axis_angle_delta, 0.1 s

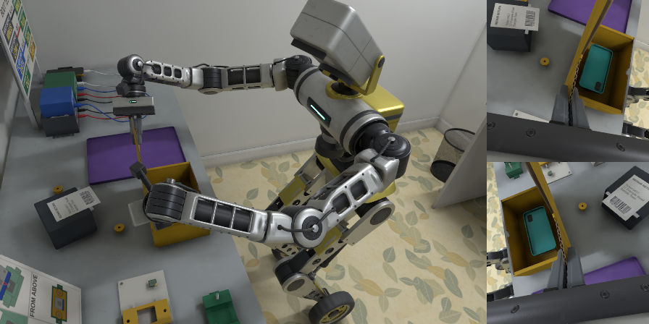R 591 -163 170, 14 63 -76, 98 -21 0, 2. L 607 111 170, 6 -64 -77, -100 -10 0, 2. Base. Camera 664 689 817, -33 -68 -66, -92 38 7

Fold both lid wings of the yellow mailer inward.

right position: -0.4 0.2 0.0; rotation: 0.00 0.00 -1.00 9.0; gripper: 0.0
left position: -0.5 -0.1 -0.1; rotation: 0.00 0.00 1.00 9.0; gripper: 0.0
base: 0.0 0.0 0.0
